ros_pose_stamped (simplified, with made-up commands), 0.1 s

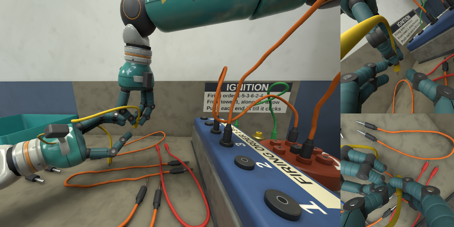R 514 66 983, 19 14 -97, 69 -72 3, 0, tips 0 -10 144, 12 -4 142, -12 10 146. L 499 99 961, 60 -80 7, -50 -44 -74, 27, tips 0 22 146, 12 -23 148, -12 -21 146. Base. Head -4 13. Camera 201 -7 1073, 97 -7 -23, -7 -100 0
right_pose: {position: {x: 0.5143, y: 0.0663, z: 0.9828}, orientation: {x: -0.920, y: -0.372, z: -0.117, w: 0.029}}
right_gripper: {position: 0.0000}
right_thumb: {thumb_x: 0.0000, thumb_y: -0.0095, thumb_z: 0.1435}
right_index: {index_x: 0.0115, index_y: -0.0035, index_z: 0.1420}
right_middle: {middle_x: -0.0115, middle_y: 0.0095, middle_z: 0.1464}
left_pose: {position: {x: 0.4993, y: 0.0993, z: 0.9609}, orientation: {x: 0.433, y: -0.526, z: 0.731, w: 0.031}}
left_gripper: {position: 0.0272}
left_thumb: {thumb_x: 0.0000, thumb_y: 0.0223, thumb_z: 0.1456}
left_index: {index_x: 0.0115, index_y: -0.0231, index_z: 0.1476}
left_middle: {middle_x: -0.0115, middle_y: -0.0210, middle_z: 0.1464}
base: {forward: 0.0000, left: 0.0000, turn_left: 0.000}
head: {pan: -0.075, tilt: 0.234}

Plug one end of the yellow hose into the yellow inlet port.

right_pose: {position: {x: 0.5145, y: 0.0657, z: 0.9826}, orientation: {x: -0.920, y: -0.372, z: -0.118, w: 0.029}}
right_thumb: {thumb_x: 0.0000, thumb_y: 0.0105, thumb_z: 0.1321}
right_index: {index_x: 0.0115, index_y: -0.0113, index_z: 0.1371}
right_middle: {middle_x: -0.0115, middle_y: -0.0112, middle_z: 0.1363}
left_pose: {position: {x: 0.4928, y: 0.1068, z: 0.9609}, orientation: {x: 0.432, y: -0.526, z: 0.732, w: 0.032}}
left_gripper: {position: 0.0260}
left_thumb: {thumb_x: 0.0000, thumb_y: 0.0225, thumb_z: 0.1461}
left_index: {index_x: 0.0115, index_y: -0.0213, index_z: 0.1474}
left_middle: {middle_x: -0.0115, middle_y: -0.0207, middle_z: 0.1463}
base: {forward: 0.0000, left: -0.0001, turn_left: 0.000}
